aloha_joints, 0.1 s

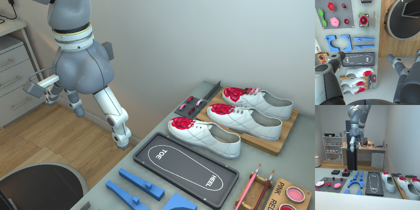R joints 48 40 -39 93 10 67 153, 205 -569 290, 0 0 -100, -5 100 0, 116, tips 0 -74 176, 30 125 157, 0 65 178, -30 125 157. Torso joints 848. Base. Camera 30 -940 645, 53 57 -63, 70 -71 -5
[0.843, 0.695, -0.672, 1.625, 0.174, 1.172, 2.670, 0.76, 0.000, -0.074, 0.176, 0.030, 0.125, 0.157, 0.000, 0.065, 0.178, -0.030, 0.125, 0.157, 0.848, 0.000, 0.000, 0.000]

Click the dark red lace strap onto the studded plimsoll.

[0.776, 0.715, -0.650, 1.662, 0.214, 1.104, 2.727, 0.65, 0.000, -0.066, 0.176, 0.030, 0.125, 0.157, 0.000, 0.053, 0.178, -0.030, 0.125, 0.157, 0.848, 0.000, 0.000, 0.000]
